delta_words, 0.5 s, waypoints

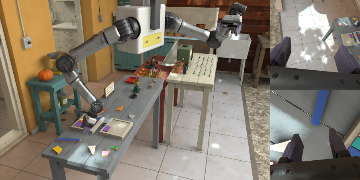R -333 856 1274, -49 85 -19, -36 0 93, 56. L 510 259 1338, -50 57 -65, -78 1 62, 94. Base. Camera 1801, 0 42 91, 100 1 0

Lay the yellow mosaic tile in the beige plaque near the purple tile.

R left 111 down 1 near 68 cw 43 L right 0 B500500500
